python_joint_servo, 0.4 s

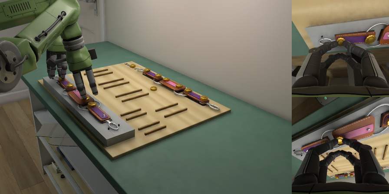R joints -40 -34 39 101 126 125 106, 326 -46 71, 19 -7 -98, 37 93 1, 9, tips 18 -13 145, 18 12 146, -18 4 145, -18 -5 145. L joints -10 -45 54 92 126 140 -143, 296 162 70, -12 2 -99, -14 -99 -1, 9, tips 21 12 145, 18 -13 146, -18 -5 145, -18 4 145. Torso joints 786. Base. Camera -7 -791 442, 54 72 -43, 81 -59 2
right.servo_j([-0.706, -0.587, 0.674, 1.765, 2.198, 2.175, 1.857])
right.gripper.move(0.009)
right.move_thumb(0.018, -0.013, 0.145)
right.move_index(0.018, 0.012, 0.146)
right.move_middle(-0.018, 0.004, 0.145)
right.move_ring(-0.018, -0.005, 0.145)
left.servo_j([-0.167, -0.785, 0.950, 1.610, 2.196, 2.443, -2.491])
left.gripper.move(0.009)
left.move_thumb(0.021, 0.012, 0.145)
left.move_index(0.018, -0.013, 0.146)
left.move_middle(-0.018, -0.005, 0.145)
left.move_ring(-0.018, 0.004, 0.145)
torso.move(0.786)
base.move(0.000, 0.000, 0.000)

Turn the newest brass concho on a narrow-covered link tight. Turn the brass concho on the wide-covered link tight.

right.servo_j([-0.704, -0.585, 0.672, 1.764, 2.197, 2.170, 1.866])
right.gripper.move(0.012)
right.move_thumb(0.019, -0.017, 0.146)
right.move_index(0.018, 0.016, 0.147)
right.move_middle(-0.018, 0.022, 0.146)
right.move_ring(-0.018, -0.022, 0.146)
left.servo_j([-0.167, -0.785, 0.951, 1.608, 2.198, 2.440, -2.499])
left.gripper.move(0.013)
left.move_thumb(0.020, 0.017, 0.147)
left.move_index(0.018, -0.017, 0.147)
left.move_middle(-0.018, -0.022, 0.147)
left.move_ring(-0.018, 0.022, 0.147)
